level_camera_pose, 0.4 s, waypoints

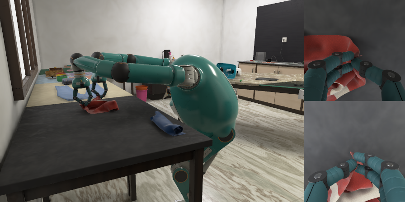R -325 295 1370, 0 100 1, 99 0 10, 0, tips 0 -4 141, 12 6 144, -12 6 144. L -374 295 1190, 5 100 2, -95 5 -32, 0, tips 0 4 140, 12 -8 144, -12 -9 144. Base. Camera 1188, -1 24 97, 100 2 0
R419574593500600501599500510000t500500500i500500500m500500500 L407574548505600502405505468000t500500500i500500500m500500500 B500500500

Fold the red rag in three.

R416567595493600501599506509000t500522486i500480489m500480490 L405566549497600501404497471000t500480487i500519490m500520490
